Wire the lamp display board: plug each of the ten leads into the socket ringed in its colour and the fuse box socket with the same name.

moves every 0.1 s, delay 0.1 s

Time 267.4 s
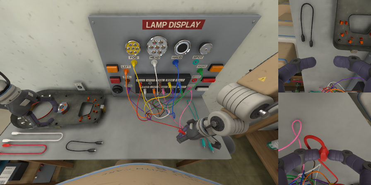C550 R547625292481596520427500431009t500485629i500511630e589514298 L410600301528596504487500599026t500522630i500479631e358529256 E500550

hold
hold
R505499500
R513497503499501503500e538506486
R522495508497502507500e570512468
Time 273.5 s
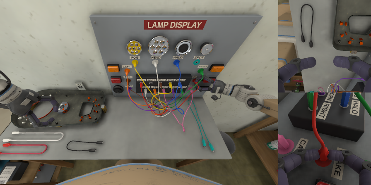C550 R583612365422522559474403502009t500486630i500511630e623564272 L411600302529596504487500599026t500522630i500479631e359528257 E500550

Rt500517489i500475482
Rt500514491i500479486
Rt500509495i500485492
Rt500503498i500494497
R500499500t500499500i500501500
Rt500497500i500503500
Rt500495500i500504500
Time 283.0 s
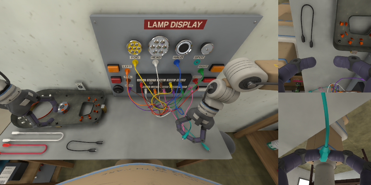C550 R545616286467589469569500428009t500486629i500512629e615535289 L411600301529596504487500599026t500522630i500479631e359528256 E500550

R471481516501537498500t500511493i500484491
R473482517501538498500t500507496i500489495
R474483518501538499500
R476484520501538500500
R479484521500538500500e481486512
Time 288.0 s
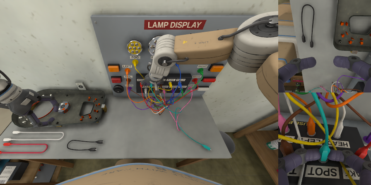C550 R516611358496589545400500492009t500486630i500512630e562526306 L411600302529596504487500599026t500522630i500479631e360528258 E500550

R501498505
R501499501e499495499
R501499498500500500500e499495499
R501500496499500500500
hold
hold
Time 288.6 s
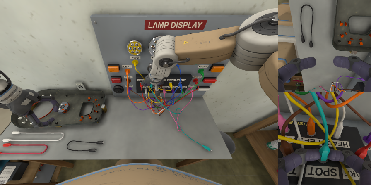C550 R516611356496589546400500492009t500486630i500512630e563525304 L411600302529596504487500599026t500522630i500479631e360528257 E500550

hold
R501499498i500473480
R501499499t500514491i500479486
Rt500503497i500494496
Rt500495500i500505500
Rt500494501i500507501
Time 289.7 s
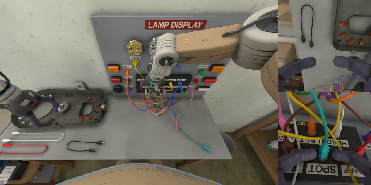C550 R516609355496589545400500492024t500480630i500520631e564523304 L411600301529596504487500599026t500522630i500479631e360528256 E500550

R502485476496490500500
R502487470495485500500t500499500i500501500
R502490468494482499500t500501500i500499500
R502492468494481499500i500498500
R503494469494480499500i500498500
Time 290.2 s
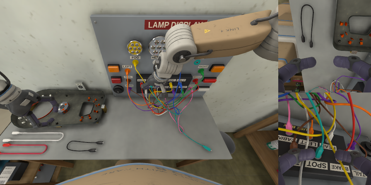C550 R516602343488592538404499473029t500478630i500523631e572517303 L411600301529596504487500599026t500522630i500479631e360528256 E500550

R504496470494479498500
R505497471495479498500e514493496
R506498471496479498500
R507499472496478498500
R508499473496477498500
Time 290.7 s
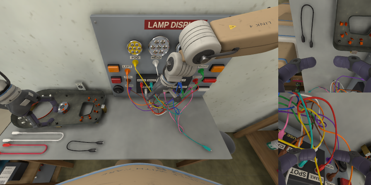C550 R517601328480595525420498440026t500478630i500521631e580514301 L411600301529596504487500599026t500522630i500479631e360528256 E500550

R508500473497476498500
R509501472497475498500
R510502472498473498500
R512503472498472498500
R514504472499470498500
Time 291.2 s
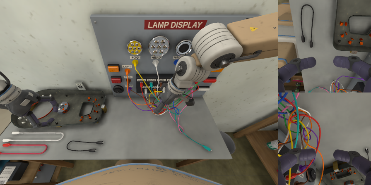C550 R521601314476597510453498412026t500478630i500521631e587513299 L411600301529596504487500599026t500522630i500479631e360528256 E500550

R515505472499468498500e510500497
R517506472499466499500e511499496
R519507473499465499500
R520508474499464500500
R522509474499463501500
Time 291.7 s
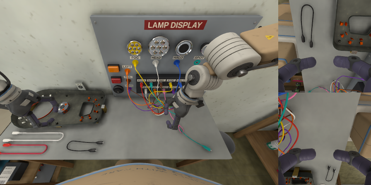C550 R528605300477597496508497400026t500478630i500521631e594514297 L411600301529596504487500599026t500522630i500479631e360529256 E500550

R523510477499463502500
R524511479499463503500
R525511480498463503500
R526512482497462503500e507504498
R528513484496462503500
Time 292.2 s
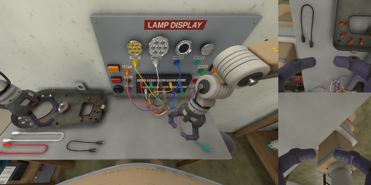C550 R540611288481596480567497425026t500478630i500521631e601518295 L411600301529596504487500599026t500522630i500479631e360529256 E500550

R528514486495463503500
R529515487494463503500
R530516488494463502500
R532516490493463501500e491514508
R532517492492463501500
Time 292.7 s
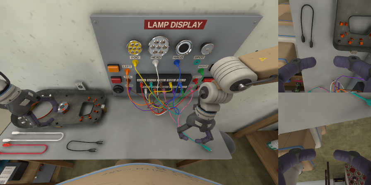C550 R554618281495593464598498482026t500478630i500521631e601521296 L411600301529596504487500599026t500522630i500479631e360528256 E500550

R532518494491464500500
R533519496491465498500e481519512
R534521498491465497500e477522512
R534523499491465496500
R535525501491466494500
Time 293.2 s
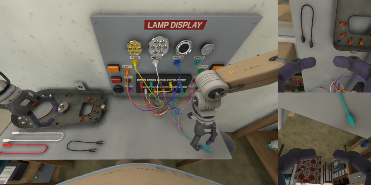C550 R572628278523586454590499544026t500478630i500521631e593531301 L411600301529596504487500599026t500522630i500479631e360529256 E500550

R534527503491468493500
R528528504493474493500
R520525503496482495500
R511515501499490498500
R504506500
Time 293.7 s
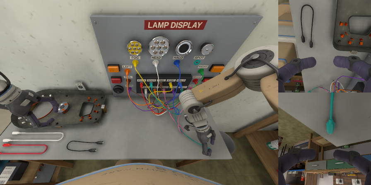C550 R587642280553576461559501581026t500478630i500521631e578544305 L411600301529596504487500599026t500522630i500479631e360529256 E500550

R501500499
hold
R501501499
R501509500500500500500
R500518501500499499500
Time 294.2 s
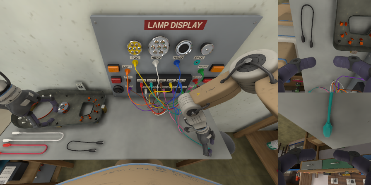C550 R588644280554575463556500583026t500478630i500521631e577545305 L411600301529596504487500599026t500522630i500479631e360529256 E500550

R500520501
R500518500
R501514499
R501511499t500504500i500495500
R501507499
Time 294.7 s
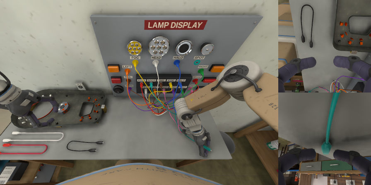C550 R588653281555575463556500583026t500478630i500521631e573553304 L411600301529596504487500599026t500522630i500479631e360529256 E500550

R501505499i500495500
Rt500503500i500495500
Ri500495500
Rt500503501
Rt500503501i500496501
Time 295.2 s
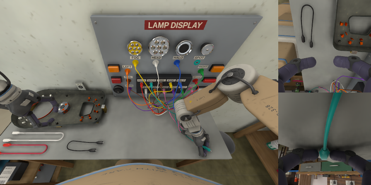C550 R588655281556575463555500583015t500483629i500515630e573555304 L411600301529596504487500599026t500522630i500479631e360529256 E500550

Rt500501499i500496498
Rt500508495i500485491
Rt500514491i500476483
Rt500516490i500475482
R500498499t500518490i500474482
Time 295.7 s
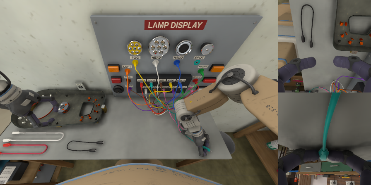C550 R588655281555575463555500583010t500485628i500512629e573555303 L411600302529596504487500599026t500522630i500479631e360529256 E500550

R500487499501504501500t500518489
R499473500503509502500
R498462501506518504500t500514491i500478486
R497458502508527505500t500511493i500483490
R496460504509534505500t500512492i500482489
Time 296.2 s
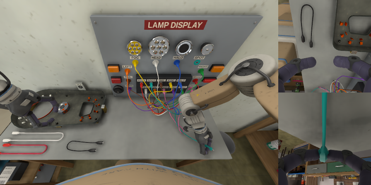C550 R587646281548578461565498576009t500486629i500511629e581546304 L411600301529596504487500599026t500522630i500479631e360529256 E500550

R495465506509536504500t500514490i500479486
R495469507508537503500t500516489i500477484
R495471508508537501500t500518487i500475481
R495474510507537500500
R495475511507538499500t500516489i500476484
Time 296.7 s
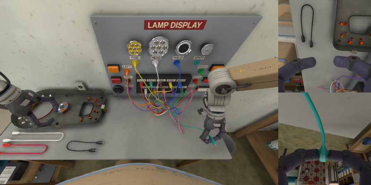C550 R583629285515588454597495523009t500486629i500511629e605530295 L411600301529596504487500599026t500522630i500479631e359529256 E500550

R496476512506539499500t500513491i500481488e527487477
R496477513505538498500t500509494i500486492
R495477514503539498500t500508495i500488494
R495477515502538498500
R496479516502538498500
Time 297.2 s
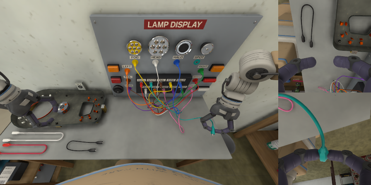C550 R580617292488592462590493456009t500485630i500511630e619524284 L411600301529596504487500599026t500522630i500479631e359528256 E500550

R496480517501538498500
R496480518501539498500
R496480519500539499500
R496481520500539500500t500509494i500487493
R496481522500539501500i500489494e510500486
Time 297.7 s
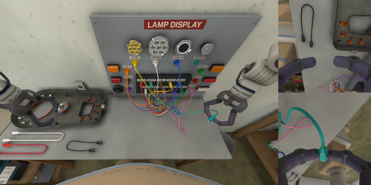C550 R577607302470593479541492409009t500485630i500511630e627524274 L411600301529596504487500599026t500522630i500479631e359528256 E500550

R496481523501538502500i500487493e509498486
R496482523501538502500i500488493
R497482524501539503500i500489494
R497482525502539504500i500487493
R497483527503538504500i500488493
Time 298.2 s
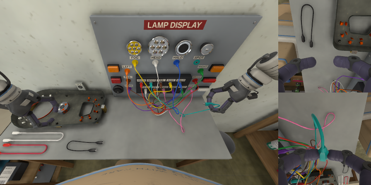C550 R575598315461592504474493404009t500485630i500511630e632524267 L411600301529596504487500599026t500522630i500479631e359529256 E500550

R497484528504538504500i500489494
R496484530506538503500
R497484531507538503500e495493507
R497484533508537503500i500487493e490490514
R498485535509537503500e484488521
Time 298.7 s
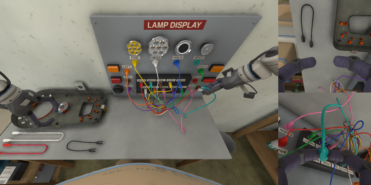C550 R573590331468588536420496440009t500485630i500511630e632524266 L411600302529596504487500599026t500522630i500479631e359529256 E500550

R497487537510535501500t500511493i500484491
R498488540511534500500t500513491i500482489
R498493536509525500500t500515490i500479487
R499497530506517499500t500517488i500477484
R501499516503508499500t500518487i500475482
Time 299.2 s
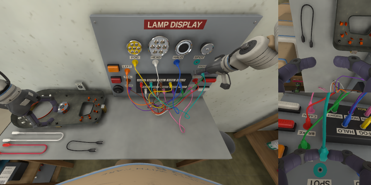C550 R573584352495579561400499493009t500485629i500511630e621518280 L411600301529596504487500599026t500522630i500479631e360528256 E500550

Rt500517488i500477484
R502499499501501500500t500513491i500481489
R501499498t500509494i500486493
Rt500508495i500489495
Ri500489494
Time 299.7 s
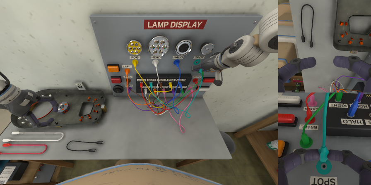C550 R573584356500578563400500500009t500486629i500511630e617517284 L411600301529596504487500599026t500522630i500479631e359529256 E500550

R501499499500500499500t500508494
R501498501498500495500
R500496503495500491500
R499495504493501488500e467480518
R498494505493501486500e462476517
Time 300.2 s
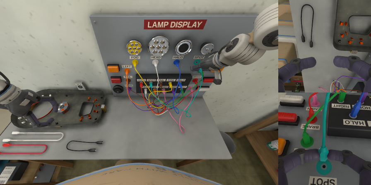C550 R573583357505579561400506500009t500485629i500511630e613515286 L411600301529596504487500599026t500522630i500479631e359528256 E500550

R499494505494502486500e459477515
R500495505494502487500e461483513
R501495505496501491500e472490509
R501497505e485497505
R501499505
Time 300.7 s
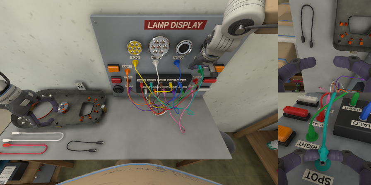C550 R573582360524582552404527500009t500485629i500511630e596506293 L411600301529596504487500599026t500522630i500479631e360529256 E500550

R502499505
R501499503
hold
R500499500
R501499501
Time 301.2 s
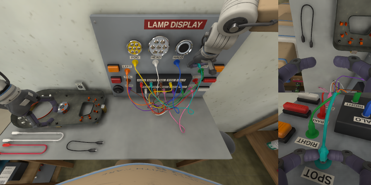C550 R573581362524582551404528500009t500485629i500511630e594506293 L411600301529596504487500599026t500522630i500479631e360528256 E500550

R501499501
R501499502t500510494i500488494
R501498505t500512493i500485492
R501498507t500513491i500482489
R501498508t500515490i500480487
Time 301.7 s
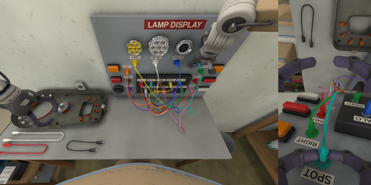C550 R573581364524582551404528500009t500485629i500511630e593506294 L411600302529596504487500599026t500522630i500479631e360528256 E500550

R500498509t500516489i500477485
R500498510t500518487i500475482
R500497510i500475483
Rt500517489i500474481
hold
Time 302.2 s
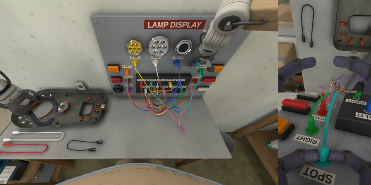C550 R573581367524583551404528500009t500486629i500511629e592507296 L411600302529596504487500599026t500522630i500479631e360528258 E500550

hold
R501498505
R501499501500500500500
R501499498
R501500497
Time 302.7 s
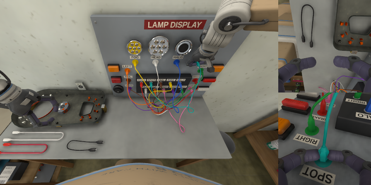C550 R574581366525583551404529500009t500486629i500511629e592507296 L411600302529596504487500599026t500522630i500479631e360528257 E500550

R501500497
hold
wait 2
Rt500513492i500480487
R500499499t500505497i500492496
Rt500499500i500501500
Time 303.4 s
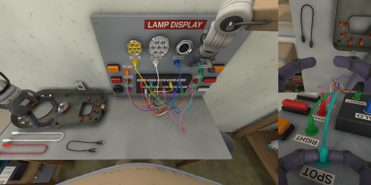C550 R573582365525583551404528500009t500485629i500511629e593506294 L411600301529596504487500599026t500522630i500479631e360529256 E500550

Rt500497500i500503500
Rt500495500i500505500
R501499499i500507501
R500494496
R498488491500499500500t500500501i500503501
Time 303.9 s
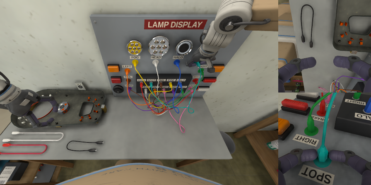C550 R573582365525583551404528500019t500480629i500515630e592506295 L411600301529596504487500599026t500522630i500479631e360528256 E500550

R498483482498496501500t500501501
R499484475495492503500t500499500i500503500e515485485
R504493466491483505500e532489478
R508504459487475506500
R512513456486469506500
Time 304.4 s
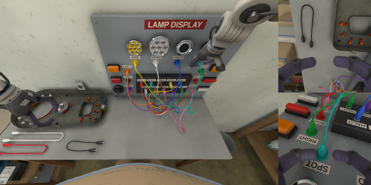C550 R572576356516586548404525487025t500479630i500520630e600501288 L411600301529596504487500599026t500522630i500479631e360529256 E500550

R513518457486467505500
R514522457487466504500
R514522458489466502500
R514523457491465502500
R514523456492465502500e522516479
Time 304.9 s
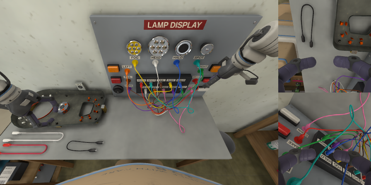C550 R577586334487595528427510433026t500478630i500521630e621509275 L411600301529596504487500599026t500522630i500479631e359529256 E500550

R515524454494465502500
R514522456496466502500e519522480
R512518461497470503500
R509513470498477503500
R505506482499487502500
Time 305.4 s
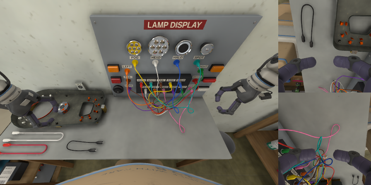C550 R583598312473596507477501403026t500478630i500521630e633520263 L411600301529596504487500599026t500522630i500479631e359529256 E500550

hold
hold
hold
hold
R500499499
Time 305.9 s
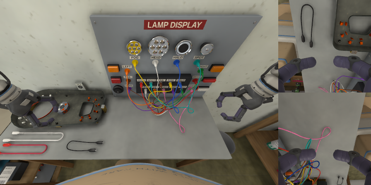C550 R585600307471596503488500401026t500478630i500521630e634522260 L411600302529596504487500599026t500522630i500479631e359529256 E500550

hold
hold
hold
hold
hold
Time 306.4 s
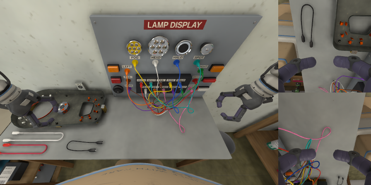C550 R585600307471596503488500401026t500478630i500521630e634522261 L411600302529596504487500599026t500522630i500479631e359529256 E500550

hold
hold
hold
hold
hold
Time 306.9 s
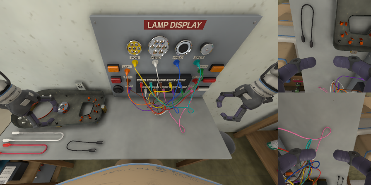C550 R585600307471596503488500401026t500478630i500521630e634522261 L411600302529596504487500599026t500522630i500479631e359529256 E500550

done
